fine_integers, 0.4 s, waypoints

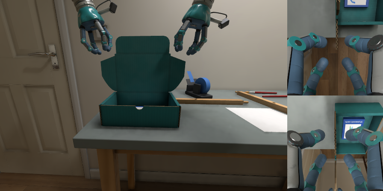R 609 -143 1018, 2 29 -96, -66 72 20, 43, tips 0 -28 123, 28 0 123, 0 28 123, -28 0 123. L 626 149 1019, -2 -30 -95, -75 -63 21, 38, tips 0 27 122, 24 0 122, 0 -24 122, -24 0 122. Base. Head 0 16. Camera 172 0 980, 96 0 -28, 0 -100 0
60881,-14259,101824,-10601,27995,4019,4342,0,-2846,12345,2843,0,12328,0,2836,12318,-2848,0,12330,62625,14856,101880,26046,-11685,1577,3762,0,2689,12215,2431,0,12163,0,-2413,12157,-2399,0,12193,0,0,0,-14,2795

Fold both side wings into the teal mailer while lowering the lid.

60779,-13778,100405,-10601,27994,4016,2855,0,-2125,12237,2021,0,12173,0,2021,12163,-2026,0,12174,62394,14448,100215,26058,-11672,1586,2832,0,2232,12198,2012,0,12099,0,-1993,12113,-1900,0,12149,6,-1,4,-16,2797
